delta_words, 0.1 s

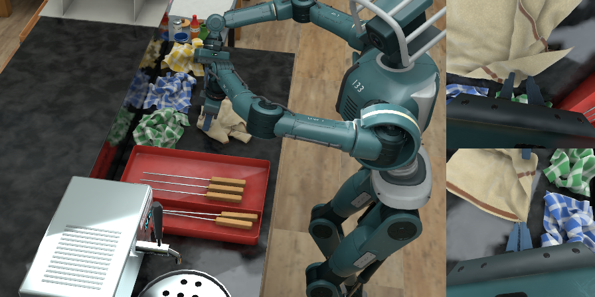R -35 1334 1785, -10 79 -61, -91 -32 -26, 2. L -36 1331 1586, -21 98 3, -15 0 -99, 25. Base. Camera 1359, 1 67 74, 100 -1 0

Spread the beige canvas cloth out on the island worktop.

R right 0 tipaway 0 open 1 L right 1 away 3 tipaway 0 close 1
